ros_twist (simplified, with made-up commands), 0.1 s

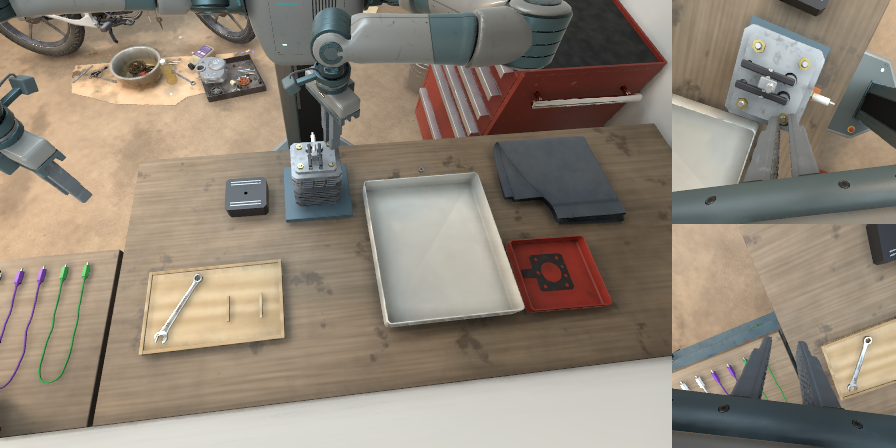R 559 -510 226, 0 0 -100, 52 85 0, 33. L 449 23 184, 0 0 -100, -88 -47 0, 12. Base. Camera 973 -44 813, -43 7 -90, 12 99 2

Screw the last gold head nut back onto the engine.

right_twist: {linear: {x: 0.000, y: 0.000, z: 0.000}, angular: {x: 0.00, y: 0.00, z: 0.00}}
right_gripper: {position: 0.033}
left_twist: {linear: {x: 0.016, y: -0.002, z: 0.000}, angular: {x: 0.00, y: 0.00, z: -2.10}}
left_gripper: {position: 0.000}
cmd_vel: {linear: {x: 0.000, y: 0.000}, angular: {z: 0.00}}
